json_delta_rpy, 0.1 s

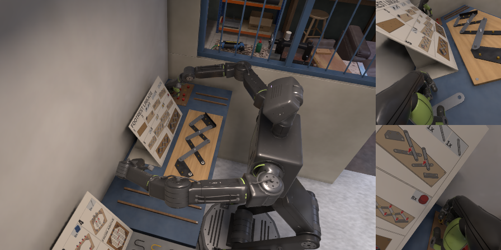R 601 -447 890, 0 0 -100, 99 -17 0, 9, tips 17 30 106, 18 64 108, 7 43 74, -10 40 66, -21 39 60. L 574 115 842, -17 -4 -98, -26 97 0, 19, tips 17 -23 107, 17 -71 108, 6 -44 74, -10 -40 66, -22 -39 59. Base. Camera 221 784 1950, 15 -68 -71, -97 -25 4

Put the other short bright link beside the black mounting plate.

{"left": {"position": {"x": 0.4, "y": 0.8, "z": -8.4}}}
